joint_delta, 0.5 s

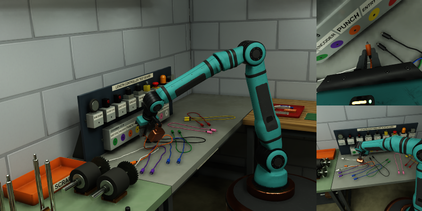R joints -54 8 108 -35 56 -95, 551 495 67, 50 -12 -86, -22 -98 1, 13. Camera -695 1761 668, 64 -72 -25, -75 -65 -5

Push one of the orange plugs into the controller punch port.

R549484523561350210487
